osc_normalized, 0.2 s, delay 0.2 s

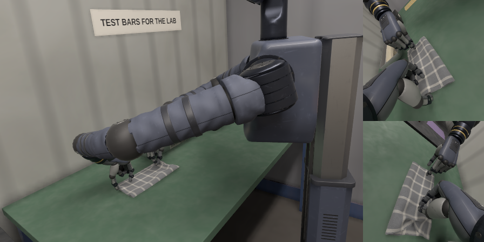R 492 -86 45, 0 0 -100, 56 83 0, 0, tips 15 43 124, 17 54 126, 6 44 68, -10 41 60, -21 40 54. L 569 65 33, -1 -1 -100, 39 92 -2, 29, tips 15 -16 124, 15 -77 125, 6 -43 74, -10 -40 66, -22 -39 59. Base. Camera 83 809 530, 29 -90 -31, -96 -28 -9

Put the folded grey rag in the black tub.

[0.001, 0.001, -0.023, 0.000, 0.000, 0.000, 1.00, -0.002, -0.006, 0.000, 0.000, 0.000, 0.000, 0.000, 0.000, 0.000, 0.000, 0.000, 0.000, 0.000, 0.000, 0.000, 0.001, 0.000, -0.044, 0.002, -0.003, -0.005, 0.39, 0.000, 0.000, 0.000, 0.000, 0.000, 0.000, 0.000, 0.000, 0.000, 0.000, 0.000, 0.000, 0.000, 0.000, 0.000, 0.000, 0.000, 0.000]
